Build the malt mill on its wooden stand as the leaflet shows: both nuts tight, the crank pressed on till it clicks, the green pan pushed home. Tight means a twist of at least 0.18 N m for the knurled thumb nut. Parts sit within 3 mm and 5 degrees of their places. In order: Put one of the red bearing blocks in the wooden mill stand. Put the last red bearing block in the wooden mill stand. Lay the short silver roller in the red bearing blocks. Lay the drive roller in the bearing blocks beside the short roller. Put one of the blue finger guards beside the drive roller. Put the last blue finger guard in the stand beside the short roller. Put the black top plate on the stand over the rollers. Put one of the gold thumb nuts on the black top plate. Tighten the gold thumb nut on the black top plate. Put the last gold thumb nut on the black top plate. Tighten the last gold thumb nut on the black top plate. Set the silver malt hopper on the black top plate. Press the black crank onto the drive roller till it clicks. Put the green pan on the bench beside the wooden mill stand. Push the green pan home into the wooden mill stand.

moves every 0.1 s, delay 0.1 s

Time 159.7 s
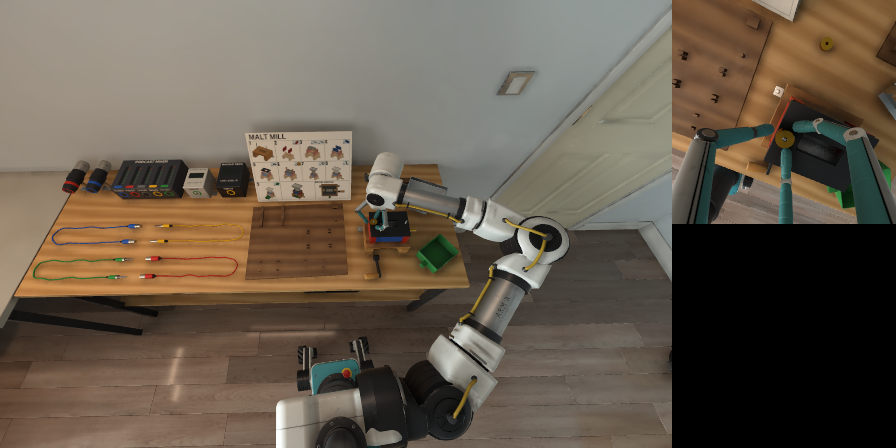C562 R536708366500600501600500492035t500477699i522511699m480514699e608629308

R499499499500488500500e499500501
R499499499500467500500
R499499499500447499500
R500499499500437499500e502507501
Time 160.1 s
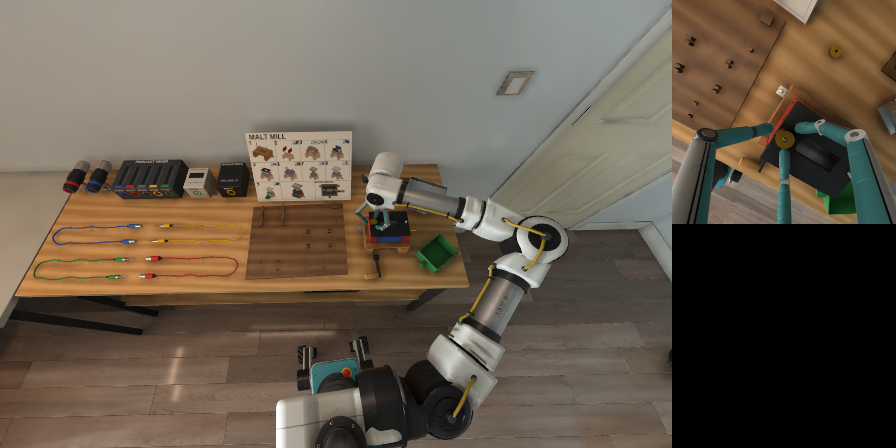C562 R536708367500600501597499523036t500476699i521512700m479513699e608630309

R500499499500433499500
R500498499500433500500
R499499499499432500500e502507502
R499499499499432499500
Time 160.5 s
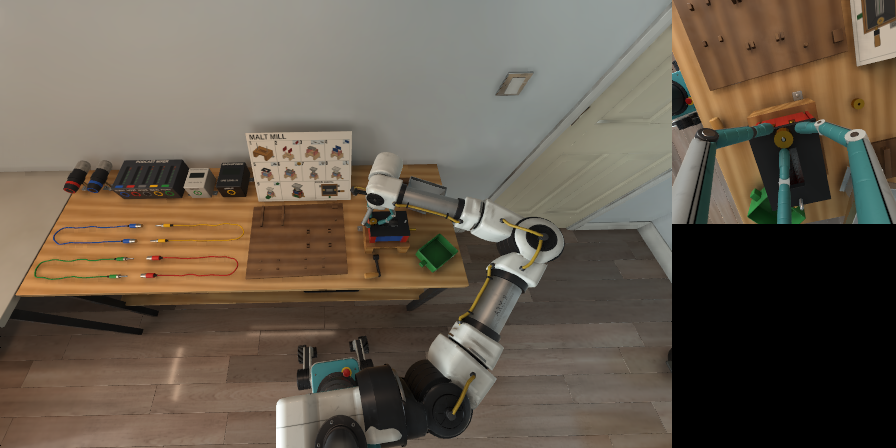C562 R536709367500600501552499585036t500476699i521512700m479513699e609633310

R498499499500432499500
R499498499500433500500e502509501
R500499498500433500500
R500499499500432500500e502506500
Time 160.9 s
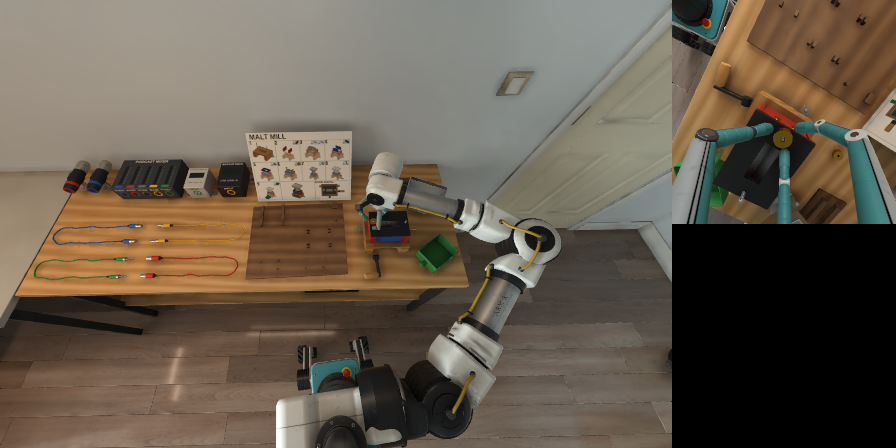C562 R536709367500600501475499597036t500476699i521512700m479513699e609635310

R499499499500432499500
R499498499500432499500
R499499499500432499500e501506501
R499499499500432500500
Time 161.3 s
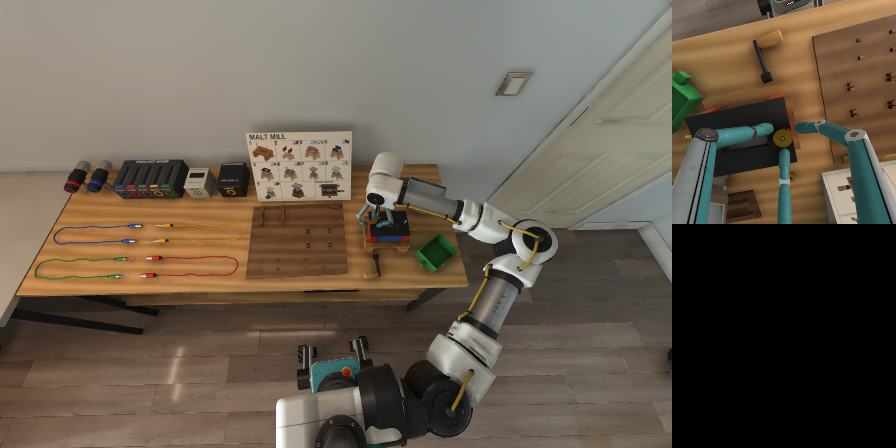C562 R536709367500600501413500549036t500476699i521512700m479513699e609637311

R499499499500444500500t500505500i495497500m504497500
R499498499500466500500
Rt500505500i495497500
Rt500505500i495497500m504497500
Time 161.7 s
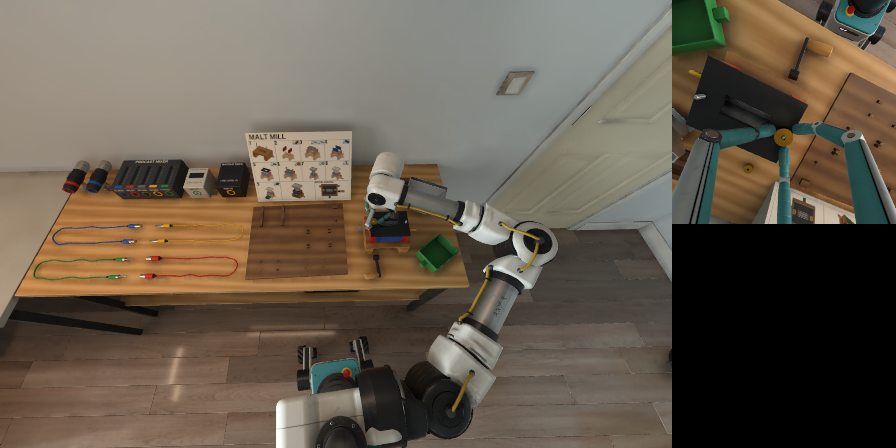C562 R536708367500600501400500502026t500481699i517509700m483510699e610638310

Rt500505500i495498500m504497500
Rt500499500i499500500
Rt500502499i498499499m501500500
Rt500508497i491494496m507496497
Rt500514496i483490494m514492495
Rt500517494i479488491m519489492
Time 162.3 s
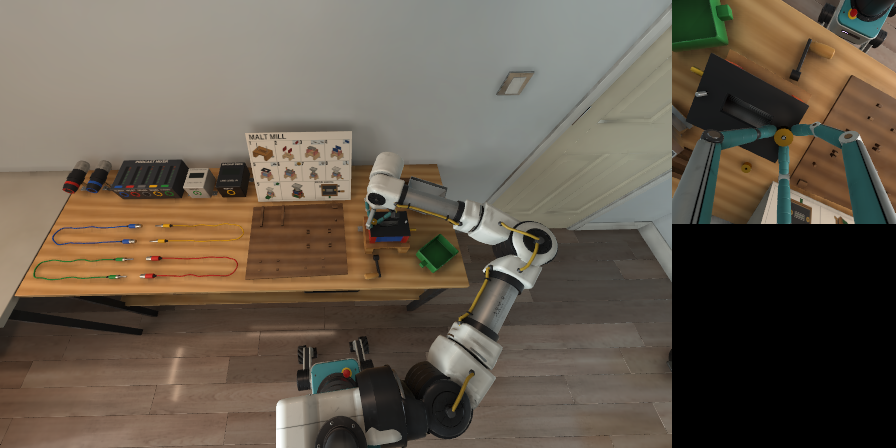C562 R536709367500600501400500502020t500483699i515508700m486508699e609638310

R499498498500508500500
R498498498500524500500t500516495i480488492
R498498498500538500500t500511497i485491495m512494496e500496499
R498498498500547500500i484492494m512492495
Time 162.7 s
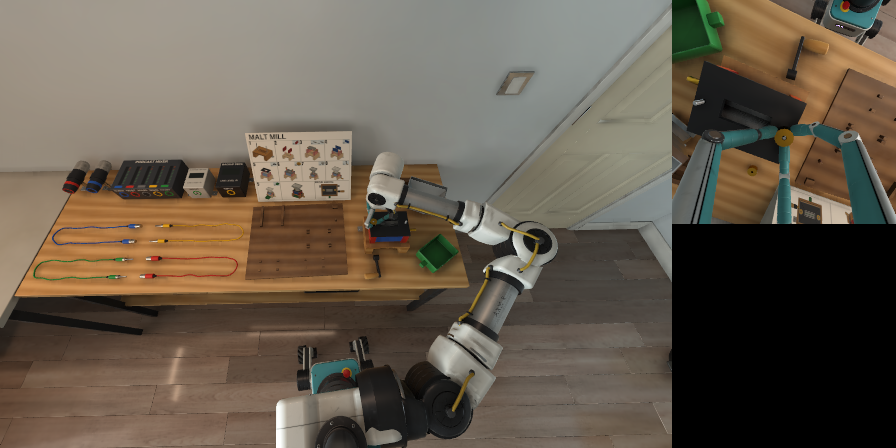C562 R536709366500600501403500523019t500483699i516506700m489509699e609638310

R498498498500541500500t500513496i480493493m511489495
R498498498500526500500t500516495i477494492m512486494
Ri478497493m513483493
Ri477499493m513482493
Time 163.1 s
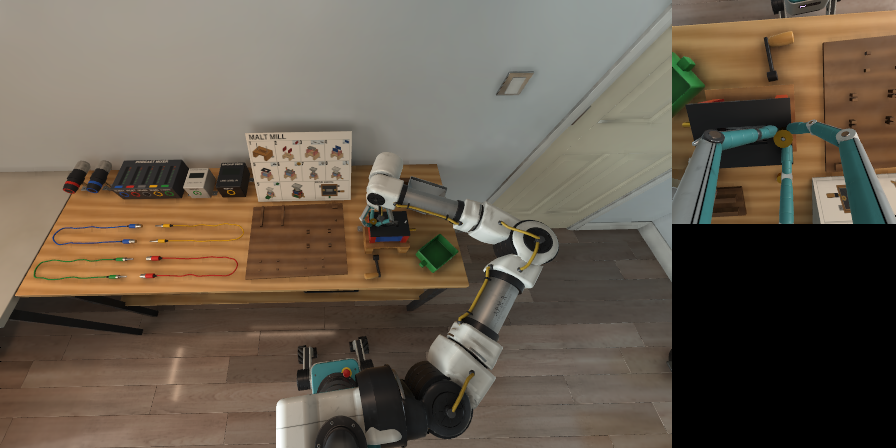C562 R536709366500600500417500556019t500484699i515502699m489511699e609637310

Ri477500493m512480493
hold
R499498500501502500500t500516494i475501492m512478492
R499498500501512500500t500517494i474501492m513477492
R499498500501524500500m512476491e500497499
R499498500500532500500i473502491m512475491
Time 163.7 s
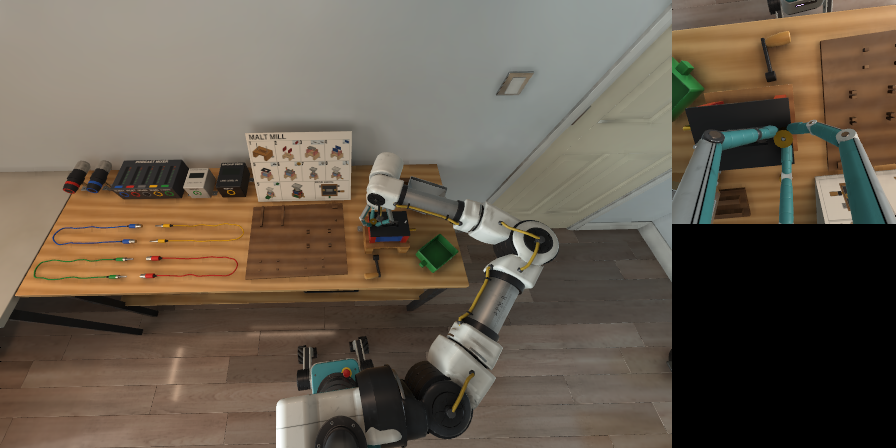C562 R536709367500600501422500562018t500484699i515502699m489511699e609637310

R498498500500535500500i473504491
R499498500500536500500
R499498500501535500500t501517494i473506492
R499498500501525500500
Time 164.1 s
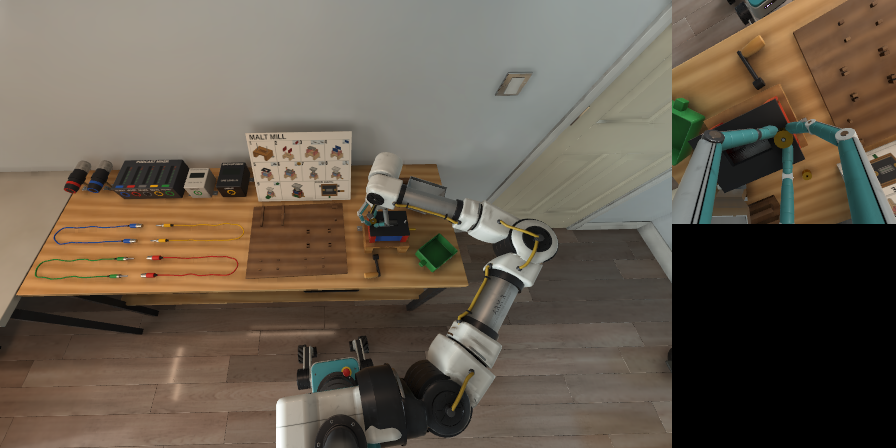C562 R536710367500600500451500587018t500484699i514500698m490513699e609636311

R501498501501514500500t501517494i476508493
R502498500500506500500t501517495i479503494
hold
hold
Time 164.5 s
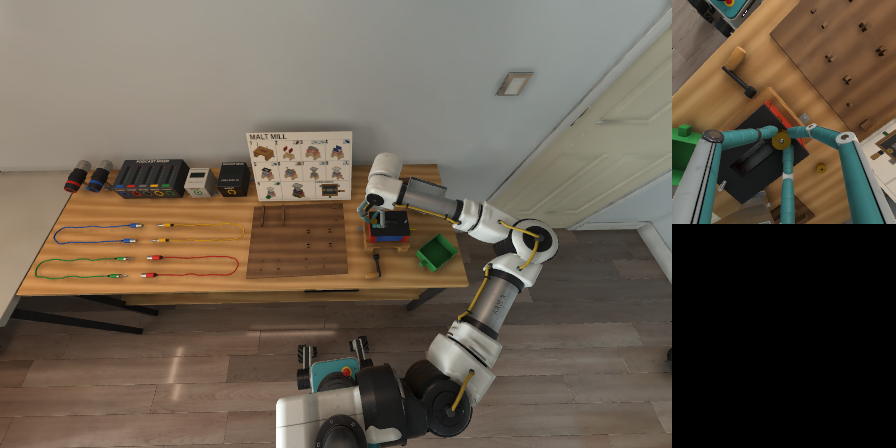C562 R536709367500600501466499594016t500484699i510505698m490513699e610636311

hold
R502498500500513500500t501518494m511472491e499497500
R502498500500526500500
R502498500500535499500
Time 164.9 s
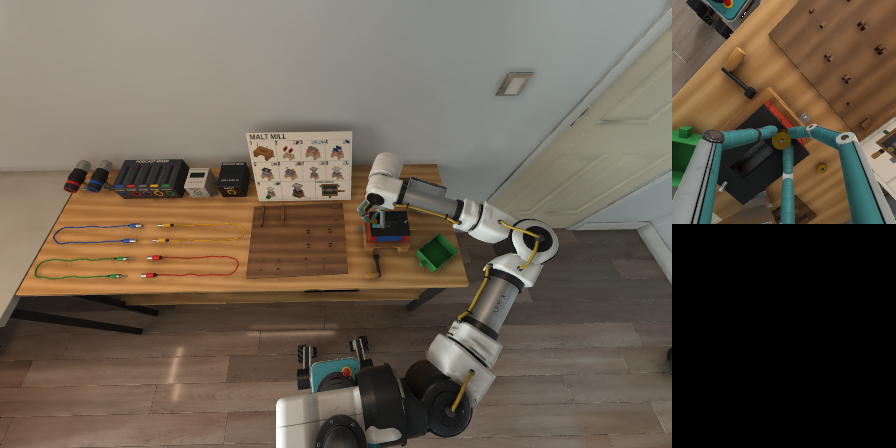C562 R536709367500600500473499596017t500484699i510505698m490513699e610635310

R503498499500537499500
R503498499500527499500
hold
Rt501518494i486495494m505472492
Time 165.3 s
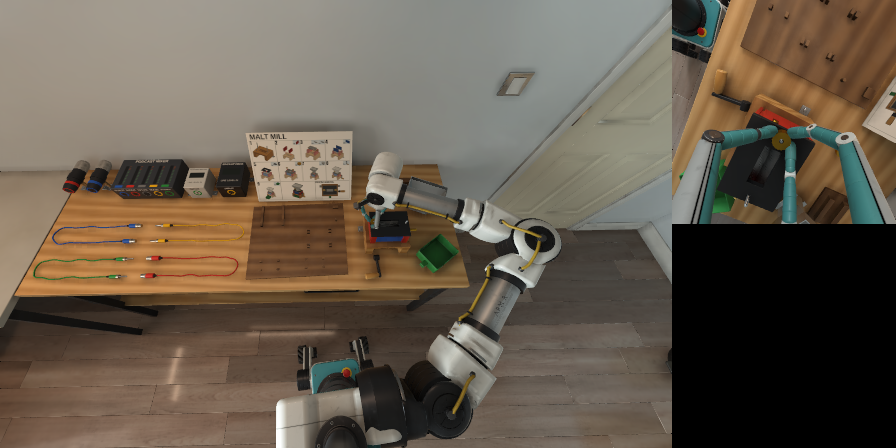C562 R536709367500600500508500600016t500483699i505511698m495514698e610634310

Rt501518494i488493495
hold
Rt501518494i489493495
Rt500509497i494497498m505491497
Rt500501500i500501500m500501500
R503498497t500499500i500501500m499500500
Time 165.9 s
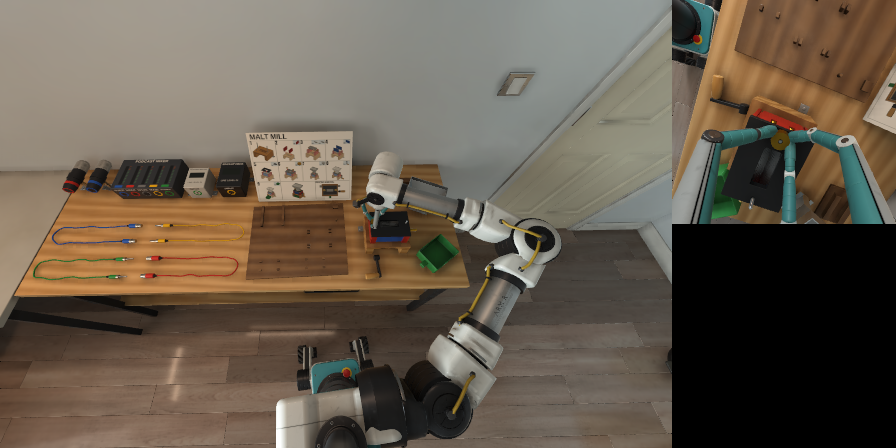C562 R537709367500600500511500599017t500483699i506510698m495514698e610634309

Rt500498500i500501499m497499500
Ri500500499m496499500
R501499498500501500500t500498499i500501499m495499500
Rt500493500i509503500m487500501
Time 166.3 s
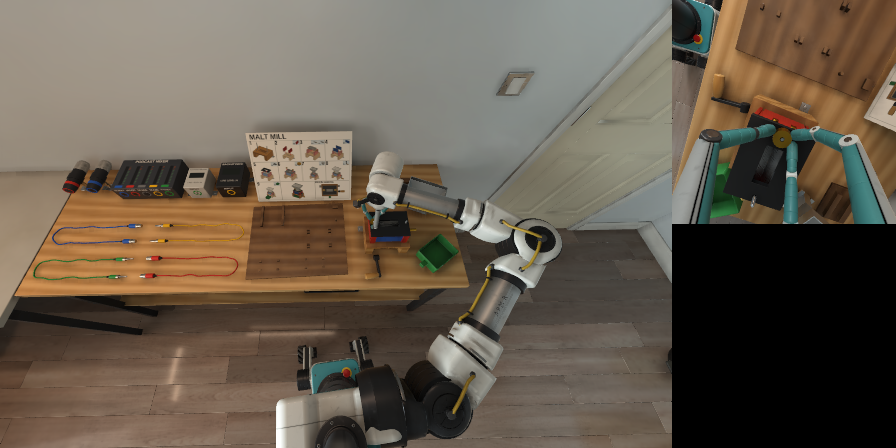C562 R537708367500600500511500599023t500480699i510512699m493516698e609634310

Ri511502500m486500501
Rt500497500i511501500m489498501
Rt500501500i505499501m496497501
R498493499
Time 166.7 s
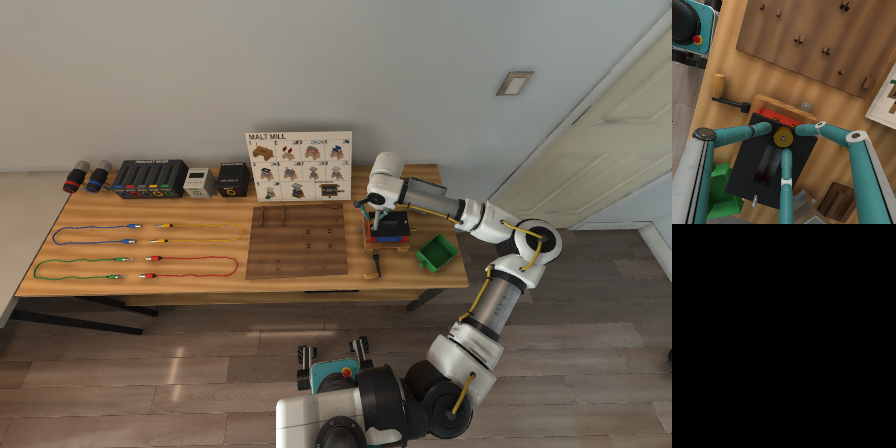C562 R537708367500600500512500599038t500474699i522514699m479514699e609634310

R498483499
R499475504501495500500i499499500m500499500e496489500
R500474512500486500500
R502481525500476499500m499500500
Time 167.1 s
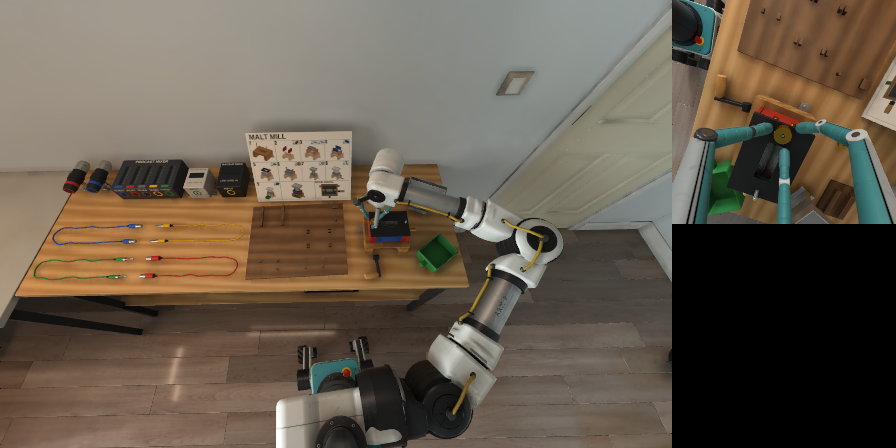C562 R536703368500600501509499600037t500475699i522513700m479512700e608631310

R502492538500467499500
R503503548500460499500t500499500i501500500
R503510553500455500500e472511521
R504517555500452500500m499500500
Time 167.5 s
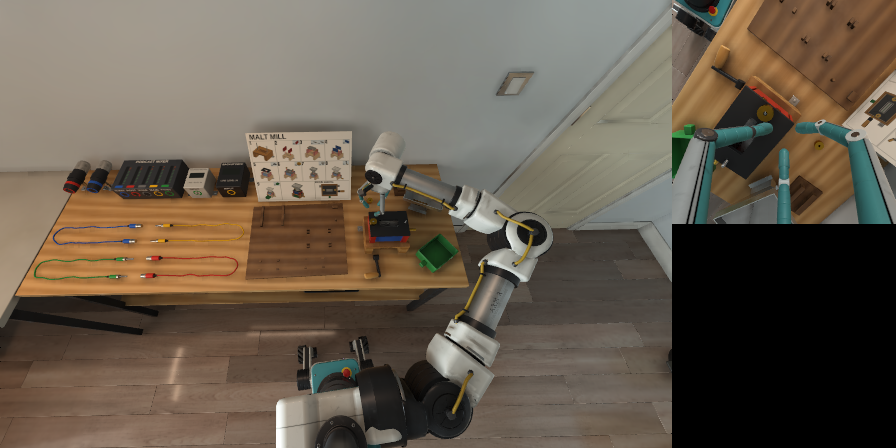C562 R538701381500600500470500595037t500475699i522512700m478513700e600633316

R504523557501450500500
R504531555501449500500
R503538551501448499500
R503542542501449499500e464528518
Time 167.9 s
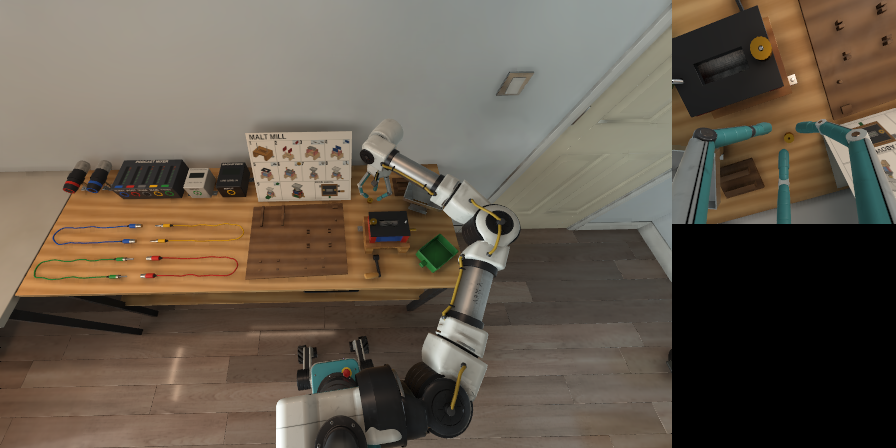C562 R539710400500600499422500563038t500474699i522513700m478513700e588641324

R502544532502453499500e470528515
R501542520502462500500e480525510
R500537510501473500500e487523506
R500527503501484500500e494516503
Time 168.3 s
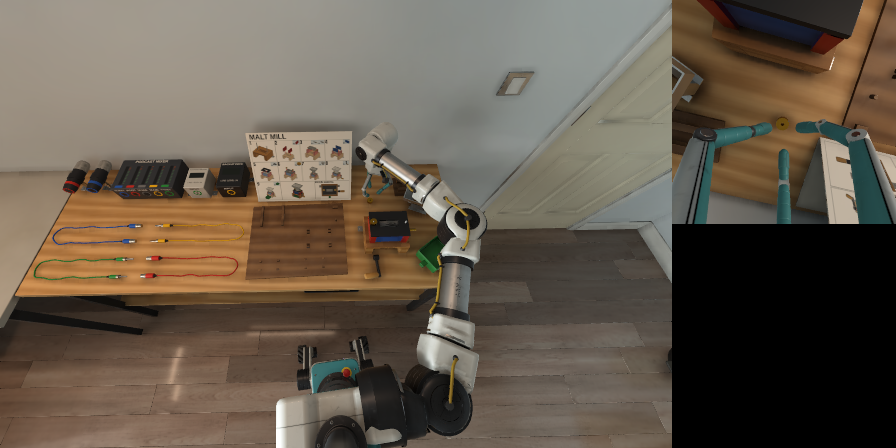C562 R540725411500600500401500516038t500474699i522513700m478513700e580649328

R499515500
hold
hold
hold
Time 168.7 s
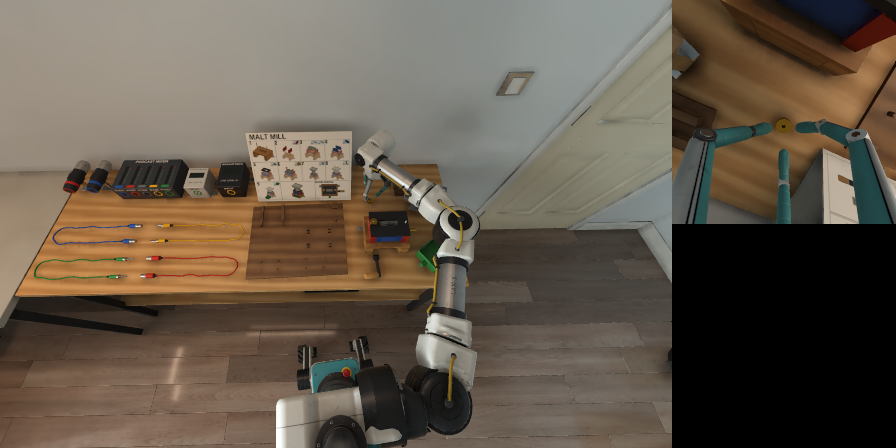C562 R540731412500600500400500506038t500474699i522513700m478513700e580651328

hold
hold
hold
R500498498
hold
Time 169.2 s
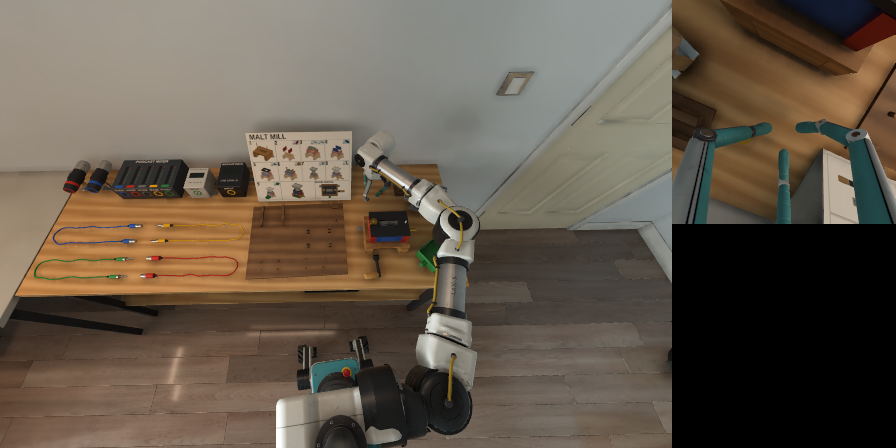C562 R540731412500600500400500506038t500474699i522513700m478513700e580651328

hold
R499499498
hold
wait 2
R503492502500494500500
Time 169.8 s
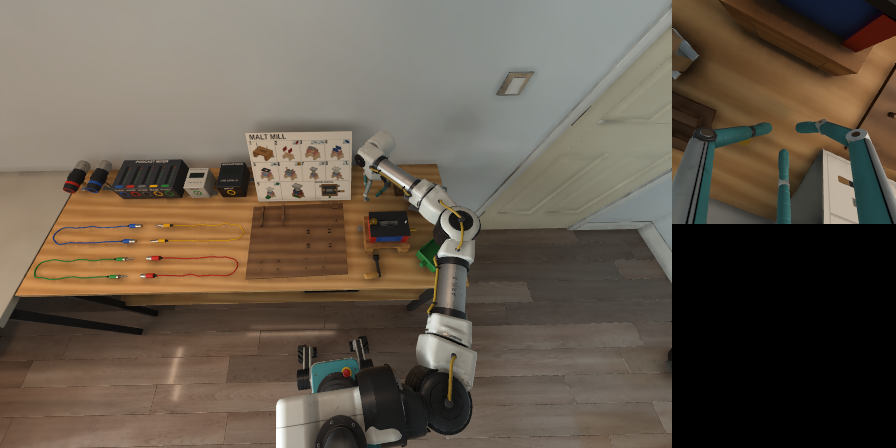C562 R540731412500600500400500506038t500474699i522513700m478513700e580651328

R507487506500486500500
R515485514500475500500
R522489520500466499500
R527495524500461499500
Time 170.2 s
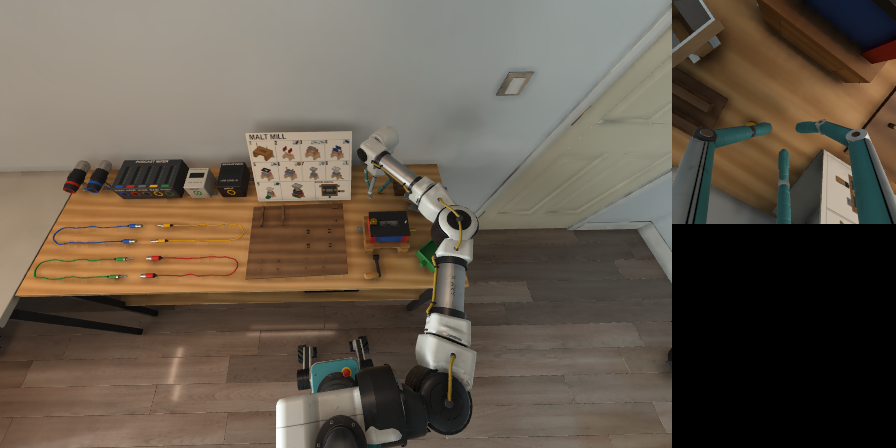C562 R545728417500600500402500481038t500474699i522513700m478513700e577651329

R528501524500461499500
R522507518500468500500
R514511511500476500500
R507509504500486499500
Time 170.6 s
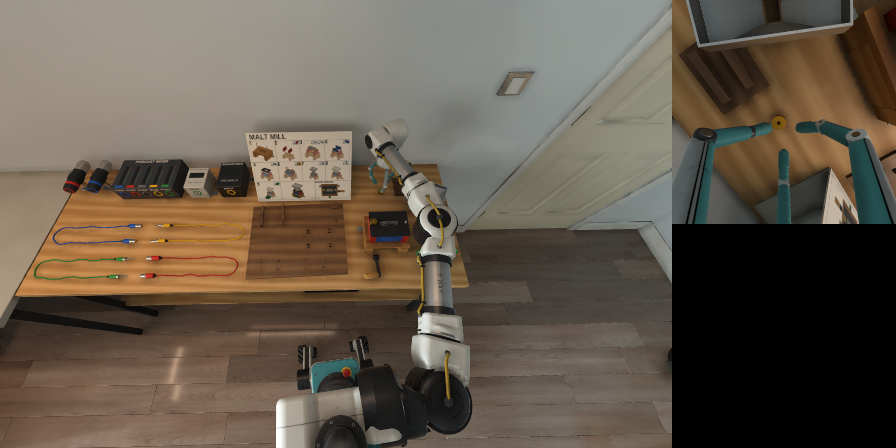C562 R553730424499600499416499445038t500474699i522513700m478513700e564654331

hold
R500500498501498499500
hold
hold
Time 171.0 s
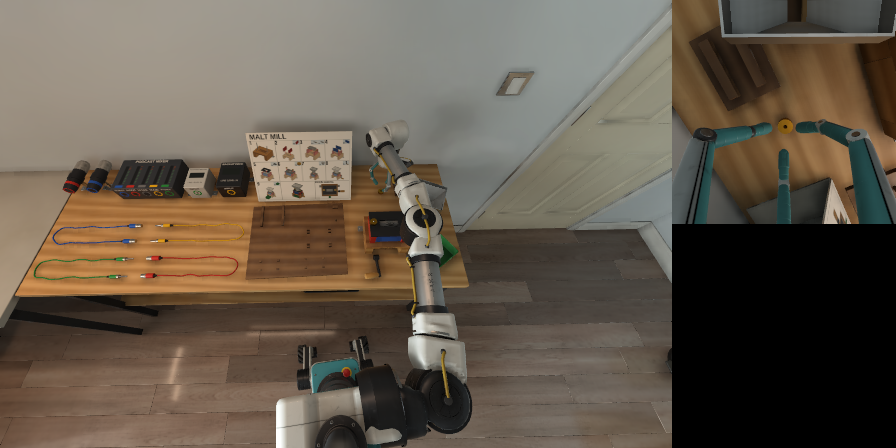C562 R554731425500600500420500440038t500474699i522513700m478513700e559656332

hold
R499498495
R499500495
R499510493
R499521492
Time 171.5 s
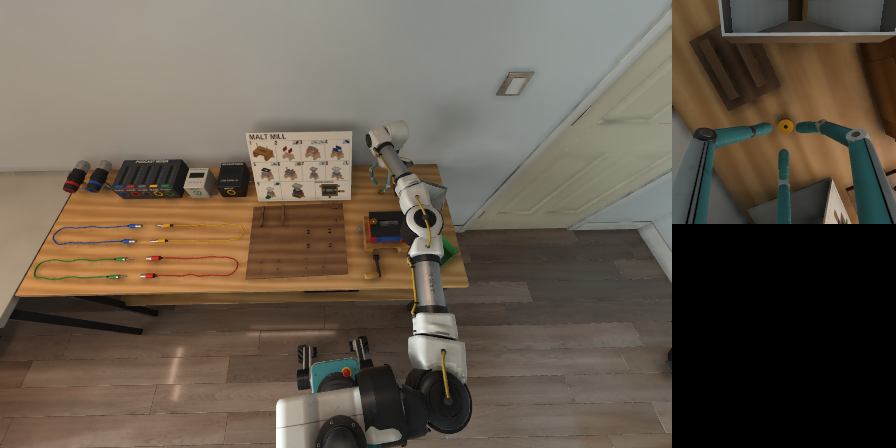C562 R554732425500600500420500440038t500474699i522513700m478513700e560656332

R500528492
R500527494e501513499
R499518496e496509499
R499508496e494505499
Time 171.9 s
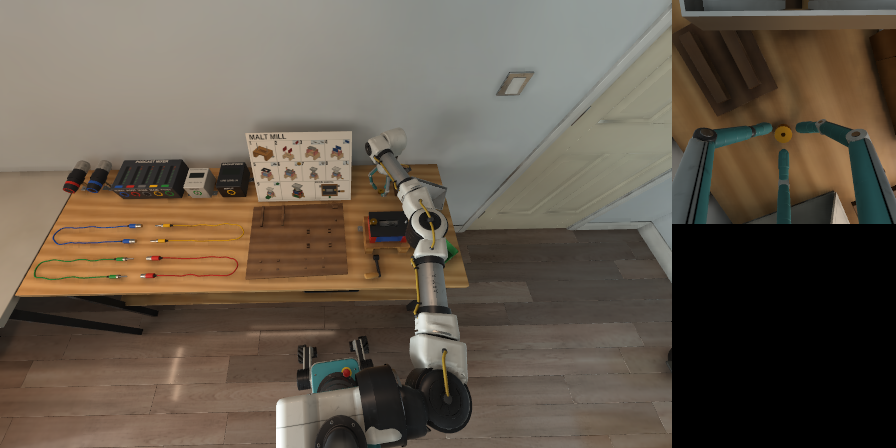C562 R554741424500600500420500440038t500474699i522513700m478513700e564660331

hold
Rt500502500i497499500m503499500
Rt500504500i495498500m505498500
Rt500504500
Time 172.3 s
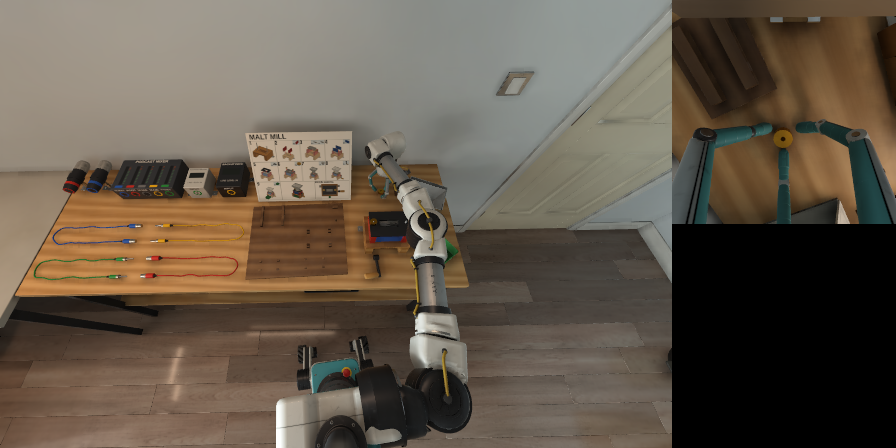C562 R554742424500600500420500440036t500475699i521512700m479512700e564660331

Rt500504500i496497500m505497500
Rt500504500i496497500m505497500
Rt500504500i496497500
Rt500504500i496498500m505497500
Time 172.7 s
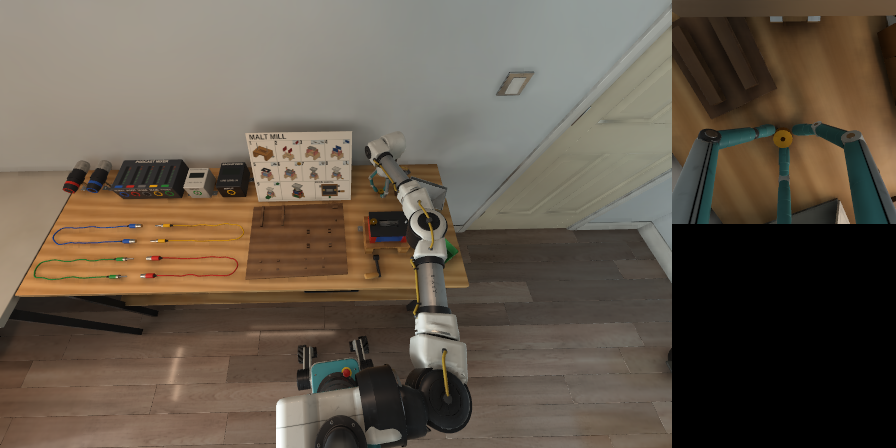C562 R554742424500600500420500440024t500481699i515509700m485509700e564660331

Rt500501500i499500500m501499500
Rt500505498i492496497m508495497
Rt500511496i485492494m515491493
R499497496t500515495i480489492m520488491
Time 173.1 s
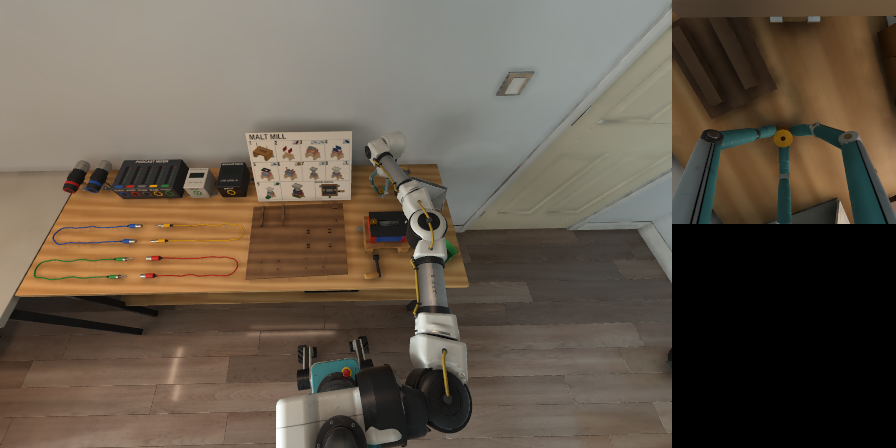C562 R554742424500600500420500440021t500482699i514508699m486509700e564660331

R499489496
R499480496
R500481496
Ri482491493
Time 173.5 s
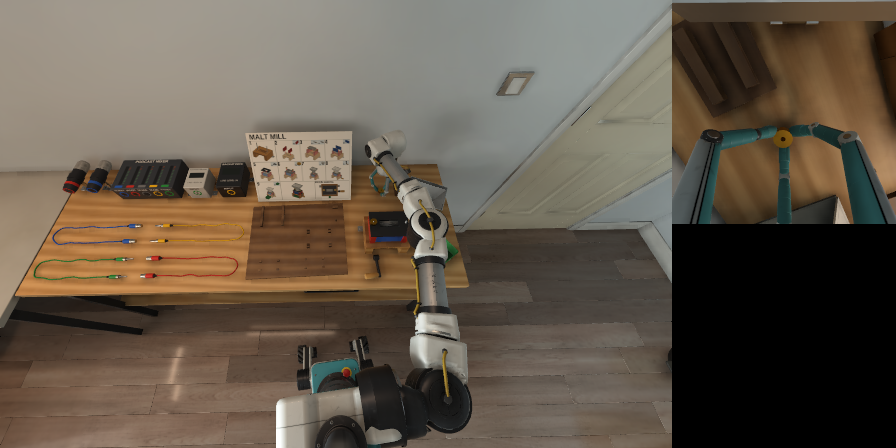C562 R554739424500600500420500440019t500483699i513507699m487508699e565658331

R499495497
hold
hold
hold
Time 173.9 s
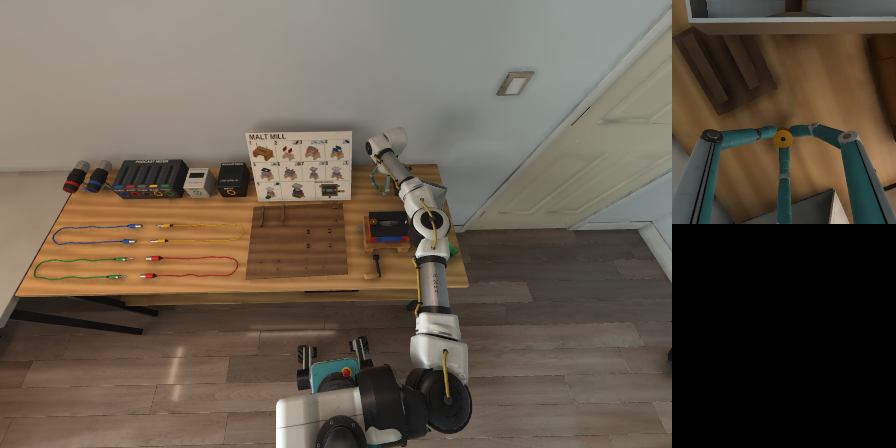C562 R554737424500600500420500440019t500483699i513507699m487508699e565658331

R500484494501494500500
R501470490501486500500
R504455480500477500500
R507449469500470500500e551471486
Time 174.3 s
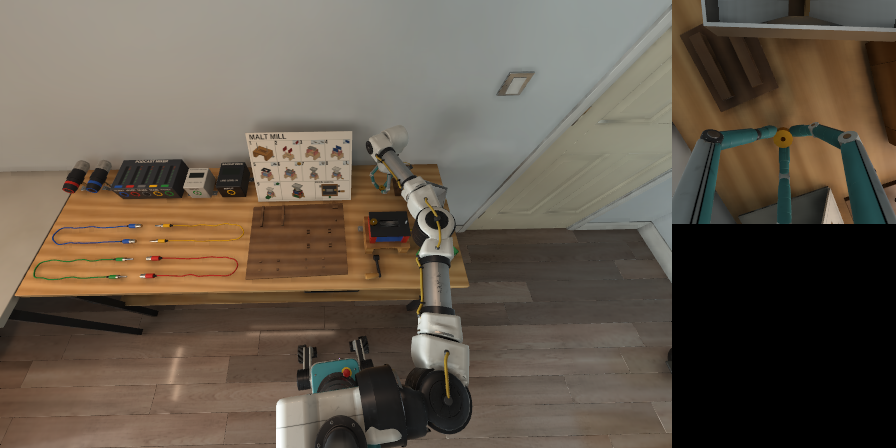C562 R554732422500600500426501433019t500483699i513507699m487508699e573653329

R509449459500465500500
R511451452500464500500i481492493m519488492
R511456447499463500500
R511460445499463500500
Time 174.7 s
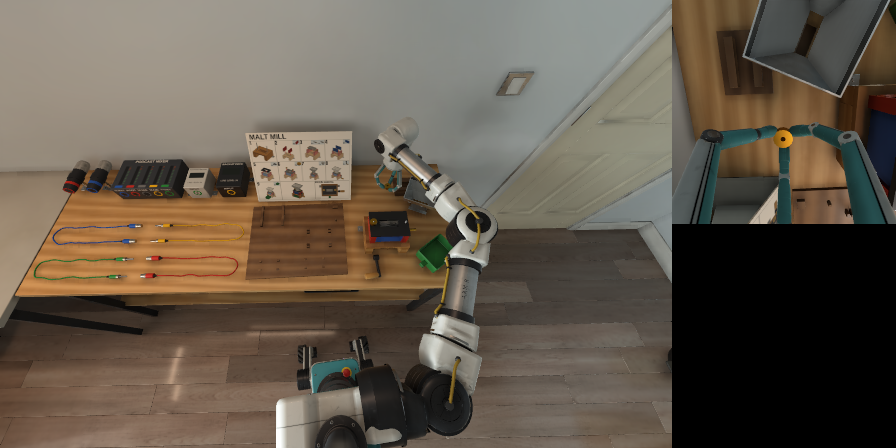C562 R557715409501600501458501409019t500483699i513507699m486508699e595644321

R512463443499463500500
R513466441499463500500e545490468
R514469439499462500500e543492466
R514473438498463500500e540495465
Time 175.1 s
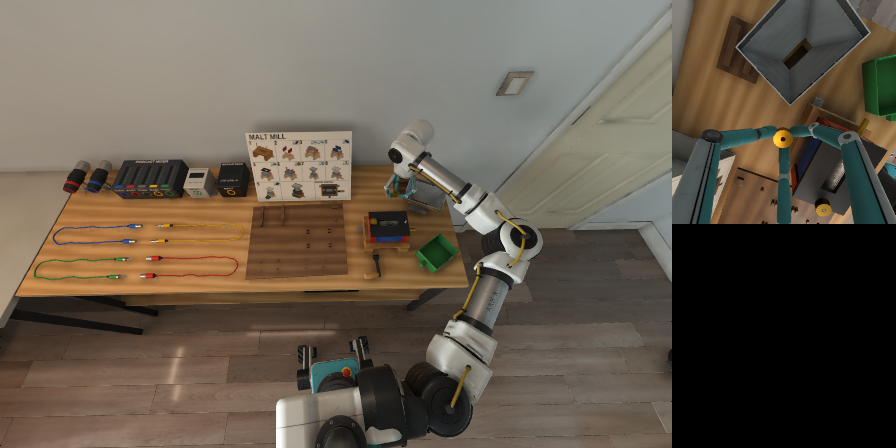C562 R562703390500600502501502400019t500483699i513507699m486508699e611640309

R514480438498464500500e538499464
R512489442499467500500
R509504458499475500500
R504517476499485500500
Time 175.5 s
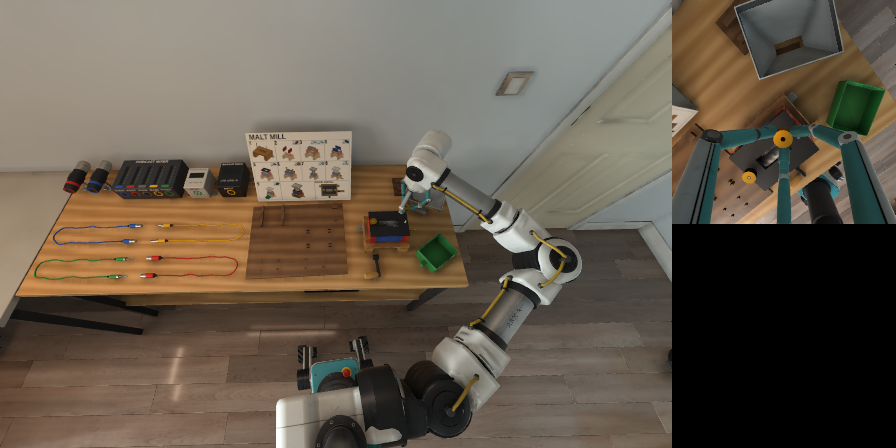C562 R566697371500600501542501409019t500483699i513507699m486508699e624641298

R501517491
R499510497
hold
hold
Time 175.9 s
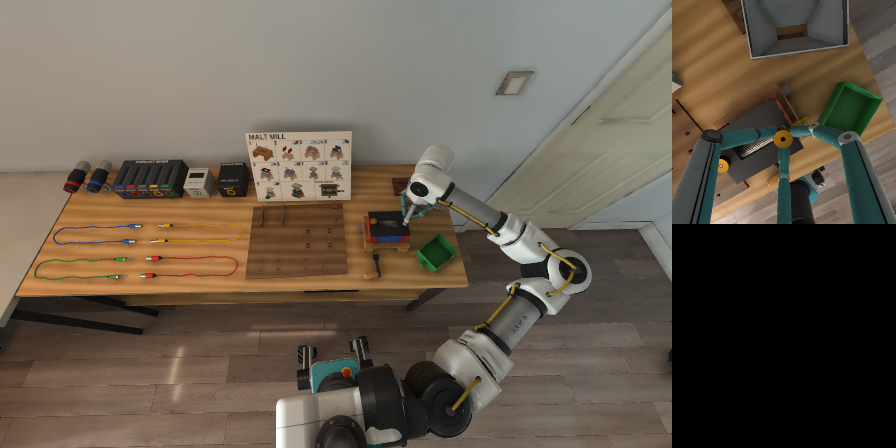C562 R567702367500600501550500413019t500483699i513507699m486508699e625643296

hold
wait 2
R499501500500500499500
R499504501
hold
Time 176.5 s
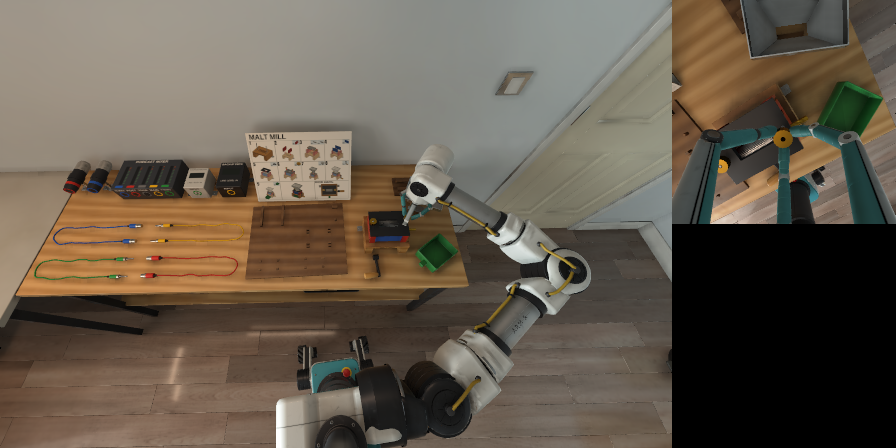C562 R567703367501600500549500413019t500483699i513507699m486508699e625643297

hold
hold
hold
R498499498500499500500
R498500498
